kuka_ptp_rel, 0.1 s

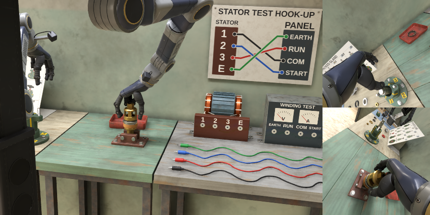R joints 13 90 -139 64 -9 39 81, 494 -24 107, 1 1 -100, -15 99 1, 61, tips 15 8 124, 24 85 125, 6 85 125, -10 40 66, -21 40 60. L joints -43 13 66 129 -4 -97 -15, 397 285 223, 0 0 -100, -97 -23 0, 68, tips 15 -5 124, 24 -88 126, 6 -88 125, -10 -40 66, -22 -39 60. Torso joints 686. Base. Camera -718 -680 548, 88 39 -28, 41 -91 3

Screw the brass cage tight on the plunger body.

R: PTP_REL {A1 -2.80, A2 -3.31, A3 4.88, A4 -7.52, A5 -7.05, A6 10.90, A7 -6.27}
R: GRIP(61.8)
L: PTP_REL {A1 -0.14, A2 -0.46, A3 0.11, A4 0.02, A5 0.36, A6 0.19, A7 0.31}
L: GRIP(67.7)
SET_torso({t1 0.9})
